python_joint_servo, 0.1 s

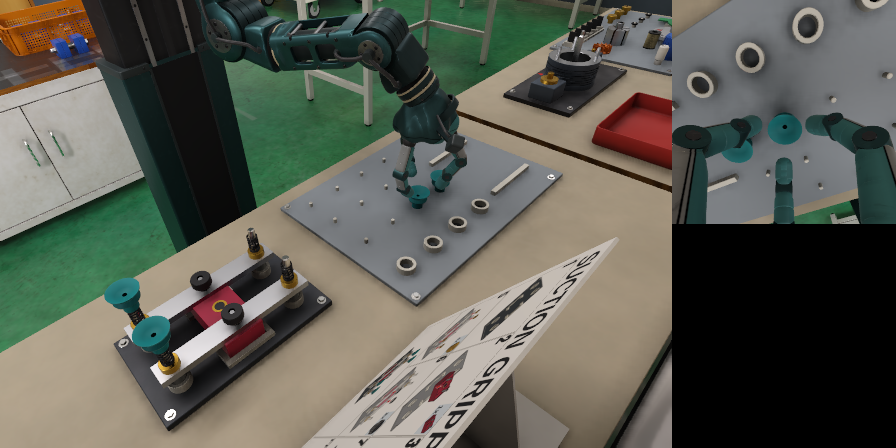R joints -12 7 93 13 -62 160, 473 104 915, 0 0 -100, -87 -49 0, 50, tips 0 -33 152, 29 16 152, -29 17 152. Torso joints 835. Base. Camera 791 -424 1350, -53 53 -66, 74 67 -6
arm.servo_j([-0.205, 0.115, 1.632, 0.225, -1.082, 2.797])
arm.gripper.move(0.050)
arm.move_thumb(0.000, -0.033, 0.152)
arm.move_index(0.029, 0.016, 0.152)
arm.move_middle(-0.029, 0.017, 0.152)
torso.move(0.835)
base.move(0.000, 0.000, 0.000)

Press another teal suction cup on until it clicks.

arm.servo_j([-0.204, 0.111, 1.622, 0.228, -1.068, 2.793])
arm.move_index(0.028, 0.016, 0.152)
